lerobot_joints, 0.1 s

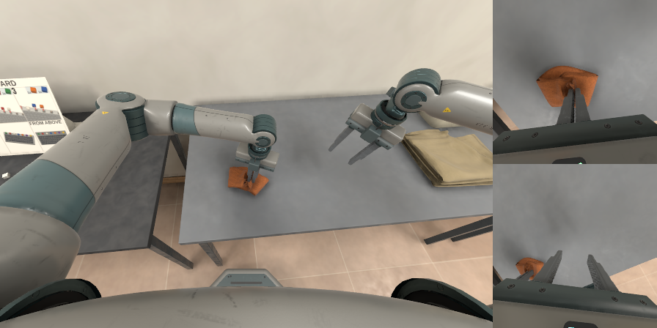R joints 79 66 -84 122 -96 77 -88, 521 -317 977, 12 17 -98, -57 -79 -21, 64. L joints 76 11 -99 101 72 -87 76, 507 -23 845, 3 9 -100, -29 -95 -10, 4. Torso joints 760. Base. Head 0 54. Camera 128 -3 1475, 58 0 -82, 0 -100 0
{"right_j1.pos": 79.5, "right_j2.pos": 66.3, "right_j3.pos": -84.1, "right_j4.pos": 122.4, "right_j5.pos": -96.1, "right_j6.pos": 76.9, "right_j7.pos": -88.3, "right_grip.pos": 50, "left_j1.pos": 75.7, "left_j2.pos": 10.7, "left_j3.pos": -99.5, "left_j4.pos": 101.5, "left_j5.pos": 72.0, "left_j6.pos": -86.7, "left_j7.pos": 76.3, "left_grip.pos": 3, "t1.pos": 759.9, "forward.pos": 0.0, "left.pos": 0.0, "turn_left.pos": 0.0, "pan.pos": -0.1, "tilt.pos": 54.5}

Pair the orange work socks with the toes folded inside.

{"right_j1.pos": 79.5, "right_j2.pos": 66.3, "right_j3.pos": -84.1, "right_j4.pos": 122.3, "right_j5.pos": -96.1, "right_j6.pos": 77.0, "right_j7.pos": -88.3, "right_grip.pos": 50, "left_j1.pos": 75.8, "left_j2.pos": 10.2, "left_j3.pos": -99.5, "left_j4.pos": 101.1, "left_j5.pos": 72.1, "left_j6.pos": -86.9, "left_j7.pos": 76.1, "left_grip.pos": 2, "t1.pos": 759.8, "forward.pos": 0.0, "left.pos": 0.1, "turn_left.pos": 0.0, "pan.pos": 0.0, "tilt.pos": 54.3}
